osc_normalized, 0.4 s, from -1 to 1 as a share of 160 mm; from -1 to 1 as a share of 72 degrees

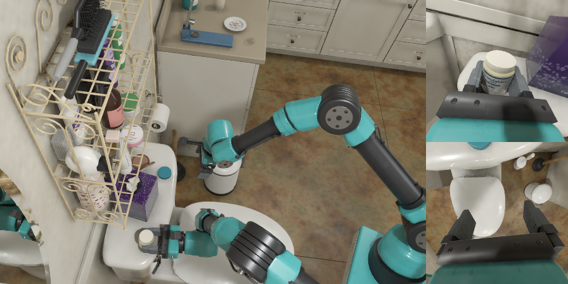R 747 -180 375, 25 8 -96, 46 -88 5, 94. L 783 148 344, 92 40 0, 40 -92 0, 47. Camera 471 542 1560, 19 -56 -81, -91 -42 8

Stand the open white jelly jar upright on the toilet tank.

[0.000, 0.000, 0.000, 0.000, 0.000, 0.000, -1.00, -0.002, -0.001, 0.010, 0.000, 0.000, 0.000, -0.41]
